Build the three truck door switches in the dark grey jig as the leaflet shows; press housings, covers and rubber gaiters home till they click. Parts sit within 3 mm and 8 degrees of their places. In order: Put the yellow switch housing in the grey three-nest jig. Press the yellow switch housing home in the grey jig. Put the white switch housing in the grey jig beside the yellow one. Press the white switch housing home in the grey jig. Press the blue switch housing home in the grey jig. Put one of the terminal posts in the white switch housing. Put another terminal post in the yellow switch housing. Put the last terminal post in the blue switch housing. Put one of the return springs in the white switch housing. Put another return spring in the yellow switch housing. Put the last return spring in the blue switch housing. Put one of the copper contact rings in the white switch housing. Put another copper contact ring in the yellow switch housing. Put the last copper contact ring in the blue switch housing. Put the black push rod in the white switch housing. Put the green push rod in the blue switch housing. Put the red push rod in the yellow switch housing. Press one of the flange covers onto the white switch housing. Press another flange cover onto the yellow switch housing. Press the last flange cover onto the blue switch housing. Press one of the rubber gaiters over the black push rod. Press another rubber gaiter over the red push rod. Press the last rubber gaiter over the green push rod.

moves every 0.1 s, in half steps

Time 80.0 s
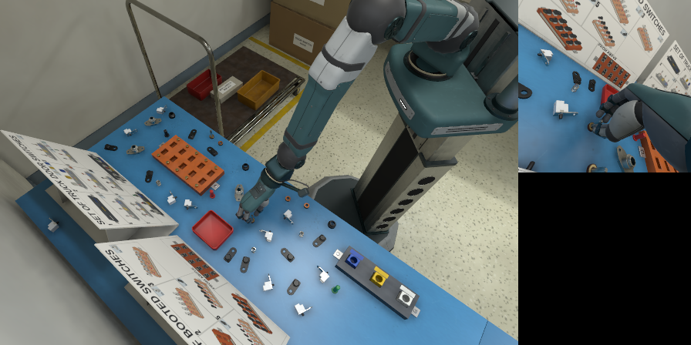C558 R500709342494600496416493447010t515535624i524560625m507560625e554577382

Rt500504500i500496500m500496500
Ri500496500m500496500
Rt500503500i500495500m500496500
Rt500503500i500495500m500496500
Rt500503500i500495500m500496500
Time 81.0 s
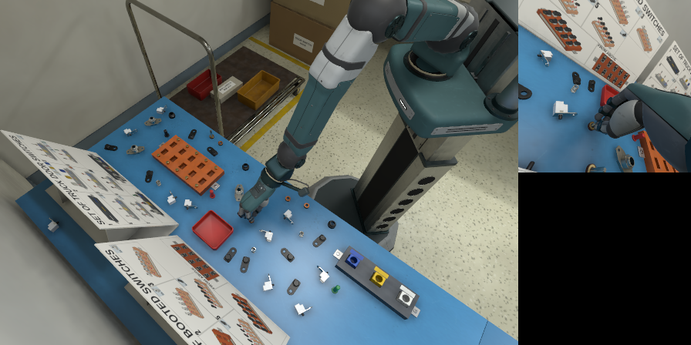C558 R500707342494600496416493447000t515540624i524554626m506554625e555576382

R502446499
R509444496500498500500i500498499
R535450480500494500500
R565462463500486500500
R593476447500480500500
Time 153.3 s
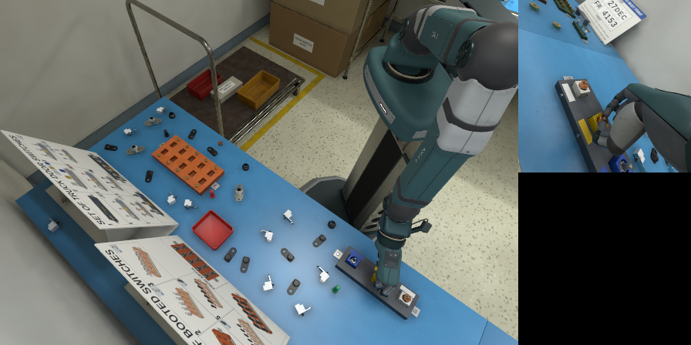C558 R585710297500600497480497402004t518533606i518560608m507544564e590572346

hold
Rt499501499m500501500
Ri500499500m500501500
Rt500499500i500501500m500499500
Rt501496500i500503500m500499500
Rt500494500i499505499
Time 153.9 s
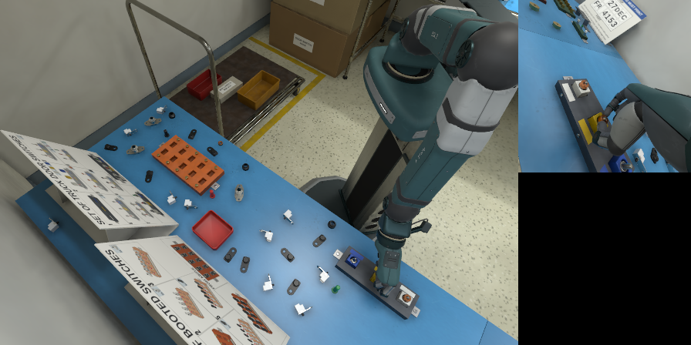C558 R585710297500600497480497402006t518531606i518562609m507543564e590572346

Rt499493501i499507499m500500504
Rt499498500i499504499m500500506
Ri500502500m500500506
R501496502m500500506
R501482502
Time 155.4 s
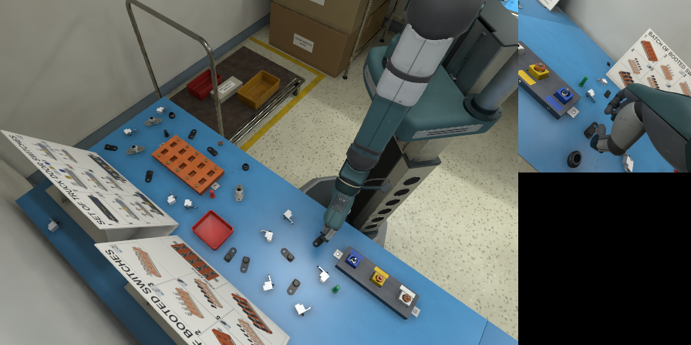C558 R553700330502600493440496420013t517527606i517567608m507543574e567561362

R404502599499542498500
R403502601499542498500
R403502601499542498500
R402502603499542498500
R402502603497542500500
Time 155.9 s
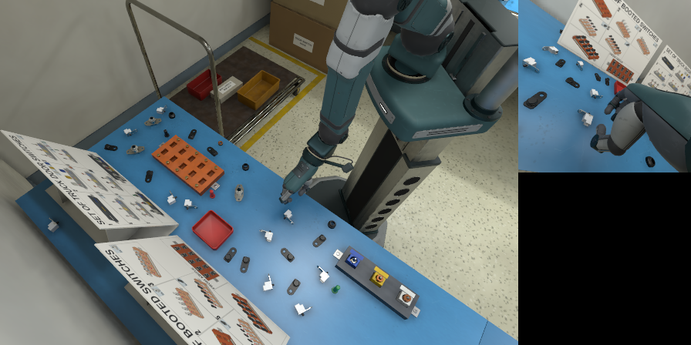C558 R528701356502600490415496448013t517527606i517567608m507543574e549562378

R404502602497542500500
R404502602497542500500
R404502602497540500500
R405502604497538500500
R405502604498536501500
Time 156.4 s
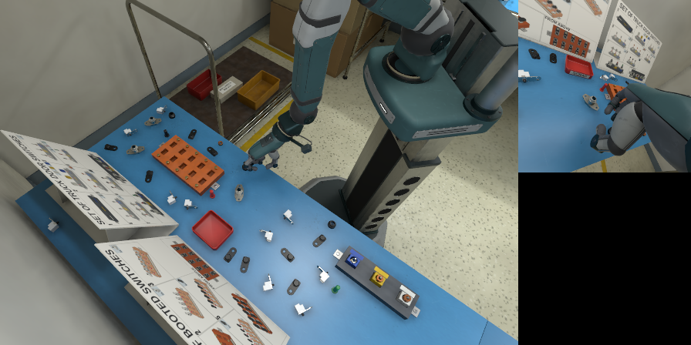C558 R504701381499599487402496483013t517527606i517567608m507543574e538563398

R405502604498534501500
R405502604497532500500
R405504604497532500500
R410510600497528502500
R415516594498526501500
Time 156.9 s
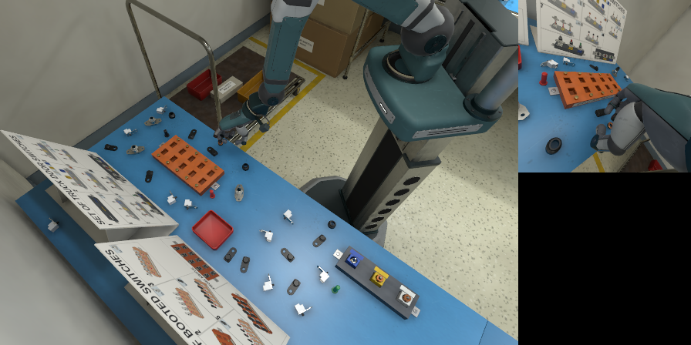C558 R479702406495599485401496512013t517527606i517567608m507543574e531566416

R439524569498518501500
R465528543498510501500
R484520522
hold
hold
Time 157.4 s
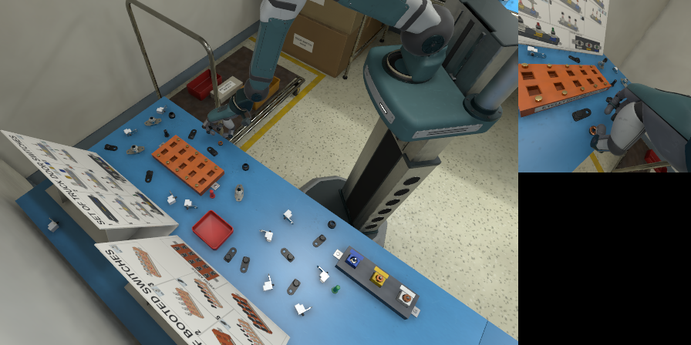C558 R470707416493599484402497522013t517527606i517567608m507543574e528573422

R501500502500500500500
R501504502
R500516503
R498530501
R498540501
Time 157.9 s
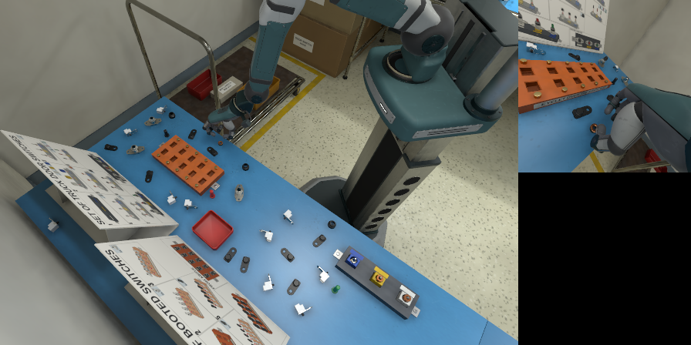C558 R470711417493599484402497522013t517527606i517567608m507543574e527576422

R500546500
R501542502
R500532500
R500518500
hold
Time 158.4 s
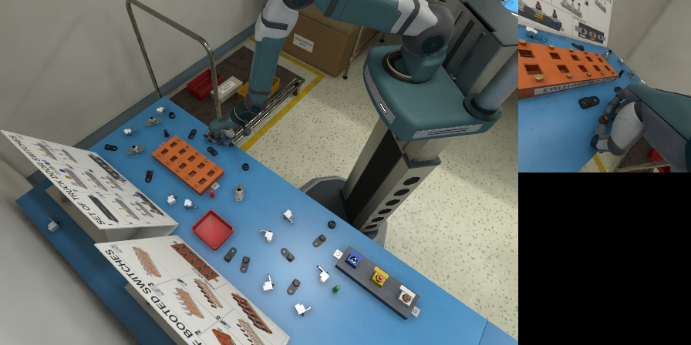C558 R470720417493599484402497522013t517527606i517567608m507543574e524584422

Rt500500501
hold
Rt500504501i500495500
hold
Ri500495500
Rt500503500i500495500
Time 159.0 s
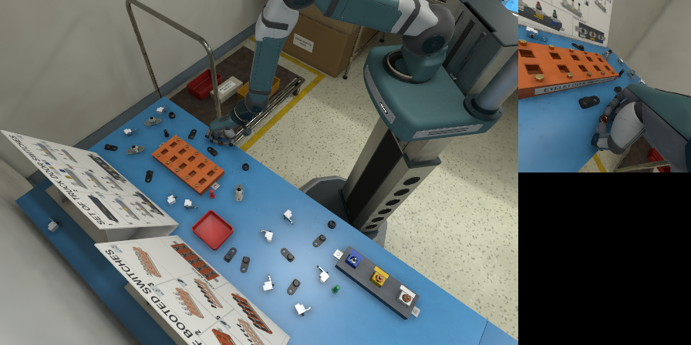C558 R470720417493599484402497522008t517530606i518562608m507543574e524584422

Ri500495500
Rt500502501i501495500
Rt500499500i500499499
Rt500501499i500498498m500500498
R498500501t500502499m500500497
R500484500t501503500i501496499m500500497
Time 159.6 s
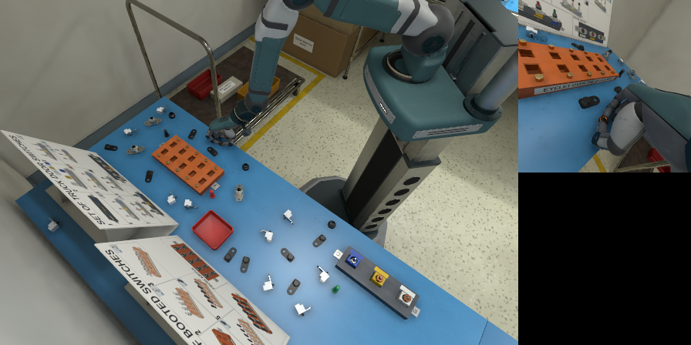C558 R470720417493599484402497522005t518531606i518559608m507543572e524584422

R500464500m500500497
R500450500t500501499i501497499m500500497
R503446498m500500497
R517450480500496500500m500501498
R537458459500492500500
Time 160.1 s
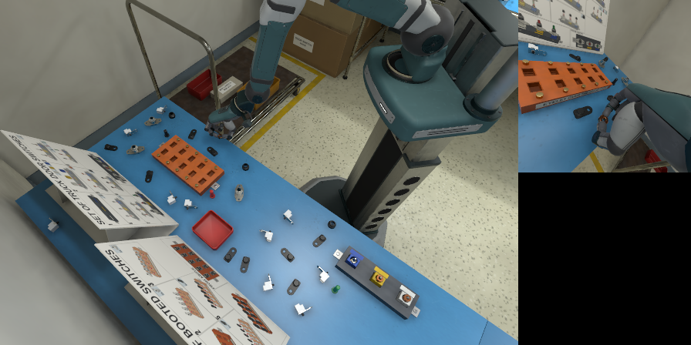C558 R471708415493598484402496521004t518532606i519559608m507544568e528573421

R559470435500486500500
R576480415500480500500
R585490406500476500500
R588494404500474500500
R587496402499472498500
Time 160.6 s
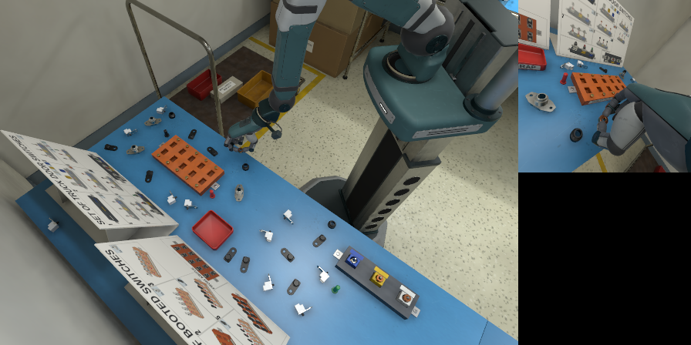C558 R491703394495599484400496502005t518532606i519559608m507544567e533565408

R587496399499472498500
R587496399499470498500t500502499i500496498m500500499
R589496401499468498500
R589496401499466498500m500500498
R587494399499466498500
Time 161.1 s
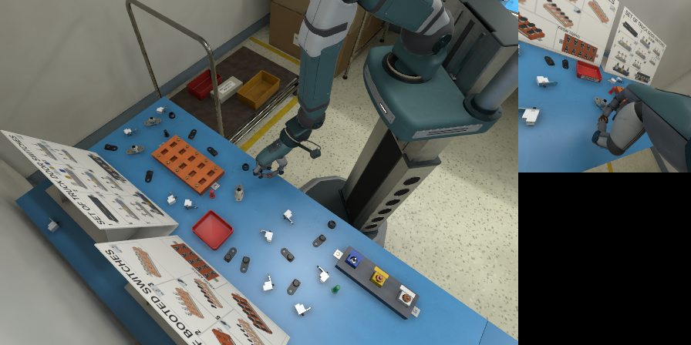C558 R514702370501599483403496474005t518532606i518559608m507544566e541563389

R589494398499464498500
R590496400499464498500
R590496400497464500500
R591496397497464500500
R591494397499462498500
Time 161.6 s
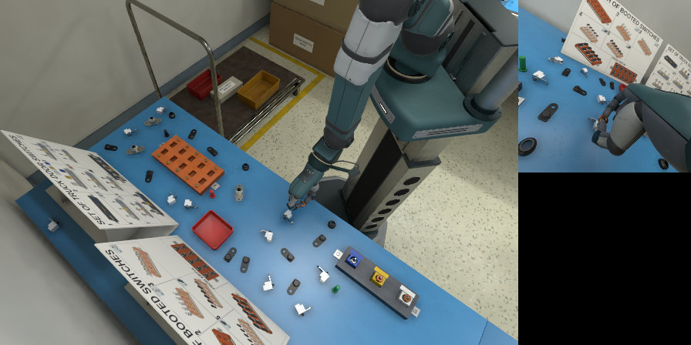C558 R538700344506599484417496445004t518532606i518559608m507544565e555562371

R592494398500464500500
R592496398499464498500
R593498400499466498500
R590502402499468498500
R583510410499472498500
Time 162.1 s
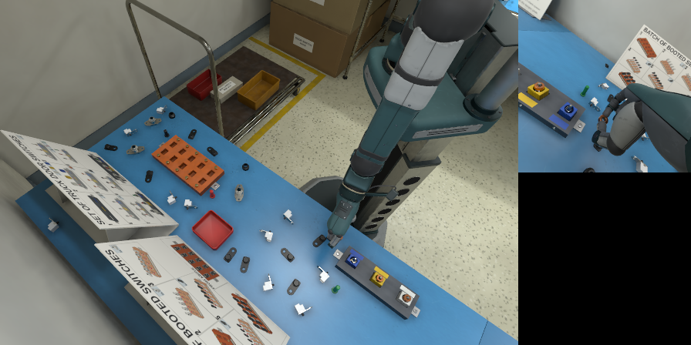C558 R561700319511599487438497422004t518532606i518559608m507544565e574562358

R563520434499480498500
R539526459499488498500
R519518481
R505506494t499501499i501497498
Rt499500499m500500501
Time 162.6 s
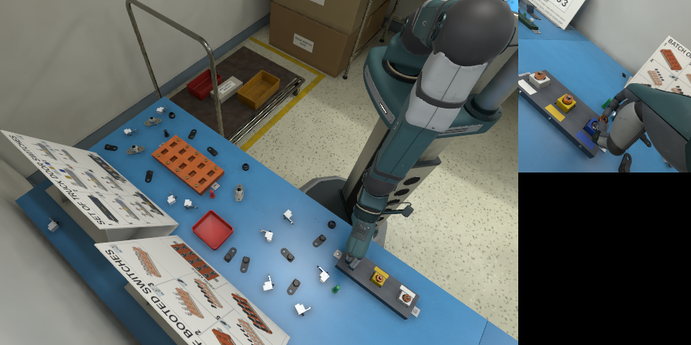C558 R570704310513599488446497416005t518532606i518559608m507544565e580566352

Rm500500502
R502502499
R502512499498498501500i500497499
R502522499498496504500
R500526500
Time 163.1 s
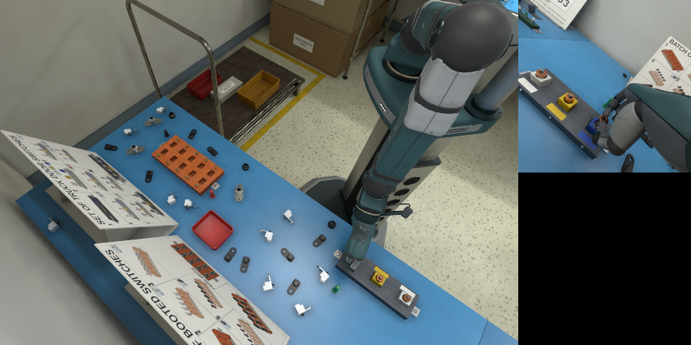C558 R570706309512599488447495415005t518531606i518559608m507544567e579569351

R501526502
hold
R500504500
hold
hold
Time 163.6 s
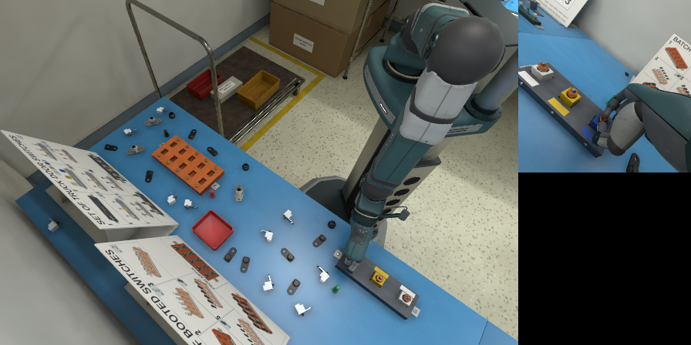C558 R570710309511599487448495415005t518531606i518559608m507544567e579572349

Rt500501500i501498499m500500501
Ri500499500
Rt500499500i500501500m500500499
Rt499496500i499503500m500500499
Rt499494500i499505500
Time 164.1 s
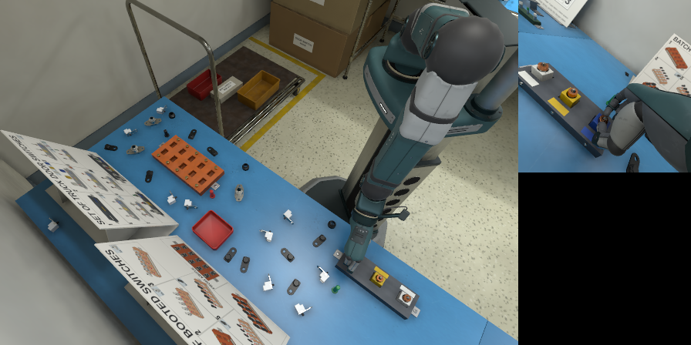C558 R570710309511599488448495415007t517530606i518561608m507544567e579572349

Rt499494501i499508499m500500503
Rt500499500i499505499m500499505
Rm499500506
R501498502
R500488500
